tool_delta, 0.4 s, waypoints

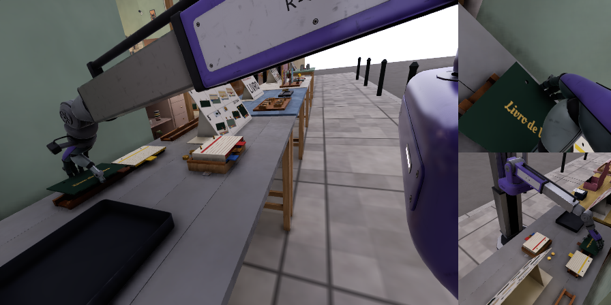R -469 267 548, 6 99 9, -93 2 38, 93, tips 15 -21 117, 21 115 112, 4 115 118, -13 115 114, -29 105 96. Base. Camera 1107, -5 39 92, 99 12 0

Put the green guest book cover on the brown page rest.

R503501520500499500500t497524506i501486505m501484504r500493503l500500500
